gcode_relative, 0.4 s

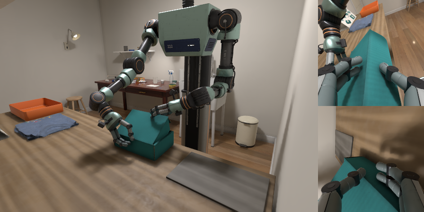R 574 0 870, -7 75 -66, 26 -62 -74, 20, tips 0 -19 146, 12 18 146, -12 18 146. L 417 32 947, 25 -86 -44, -91 -6 -41, 34, tips 0 24 143, 12 -24 145, -12 -28 145. Base. Camera 1030 514 1230, -76 -58 -29, -60 80 -2

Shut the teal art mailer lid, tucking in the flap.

T1 G91 G1 X0.0 Y0.0 Z0.0 A0.0 B0.0 C0.0 S20.5
T2 G91 G1 X4.6 Y0.4 Z-6.9 A0.9 B-15.8 C-0.4 S26.0
T2 M100 (thumb) 0.0 8.5 3.9
T2 M100 (index) 0.0 -5.6 2.5
T2 M100 (middle) 0.0 -4.7 2.5
